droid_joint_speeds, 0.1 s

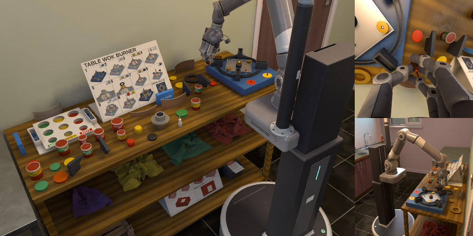R joints 16 29 16 96 -11 61 -125, 644 11 133, 8 20 -98, -22 96 18, 7, tips 0 -13 174, 30 -1 174, 0 18 179, -30 -5 174. Torso joints 743. Base. Camera -755 1002 1010, 70 -39 -60, -51 -86 -4

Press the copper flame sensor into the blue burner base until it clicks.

[0.41, -0.31, -0.02, 0.40, 0.17, -0.02, -0.30, 1.00, 0.000, 0.000, 0.000, 0.000, 0.000, 0.000, 0.000, 0.000, 0.000, 0.000, 0.000, 0.000, 0.000, 0.000, 0.000, 0.00]
